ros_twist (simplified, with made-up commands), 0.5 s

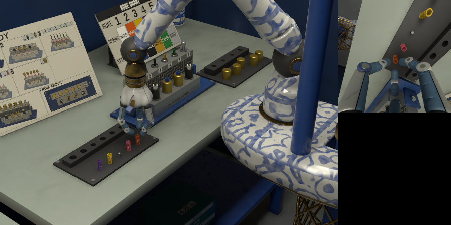R 391 275 61, -1 0 -100, 100 1 -1, 23, tips 0 -19 147, 17 9 147, -17 10 147. Base. Camera -531 1280 938, 54 -67 -52, -78 -62 -1

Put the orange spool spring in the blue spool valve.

twist: {linear: {x: 0.002, y: 0.002, z: -0.040}, angular: {x: 0.00, y: 0.00, z: 0.00}}
gripper: {position: 0.018}
thumb: {thumb_x: 0.000, thumb_y: 0.007, thumb_z: 0.000}
index: {index_x: -0.006, index_y: -0.002, index_z: 0.000}
middle: {middle_x: 0.006, middle_y: -0.004, middle_z: 0.000}
cmd_vel: {linear: {x: 0.000, y: 0.000}, angular: {z: 0.000}}
